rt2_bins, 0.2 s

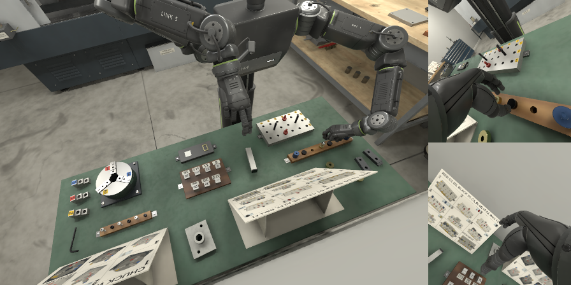R 448 -227 427, 0 0 -100, 100 0 0, 81, tips 13 -11 103, 20 89 104, 5 90 105, -8 33 56, -18 32 51. L 437 241 64, -1 -1 -100, 71 71 -1, 31, tips 13 -17 105, 20 -61 106, 5 -61 105, -8 -34 55, -18 -33 49. Base. Camera 758 -368 815, -55 11 -83, 32 94 -8

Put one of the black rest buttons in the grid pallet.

0 128 128 128 128 128 128 0 128 128 128 128 128 128 128 128 128 128 128 128 128 128 128 128 128 117 128 128 128 155 128 128 128 128 128 128 128 128 128 128 128 128 128 128 128 128 128 128
